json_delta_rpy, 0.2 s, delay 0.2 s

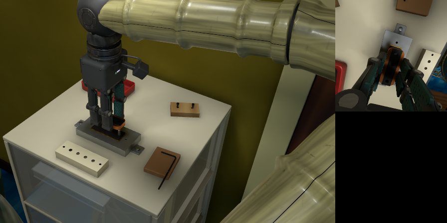R 497 41 947, 0 0 -100, -100 -1 0, 30. Camera 15 -325 1446, 71 33 -63, 47 -88 7

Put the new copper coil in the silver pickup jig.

{"arm": {"position": {"x": 0.0, "y": -0.5, "z": -4.2}, "rotation": {"roll": 0.2, "pitch": 0.1, "yaw": -0.4}, "grip": 0.00}}
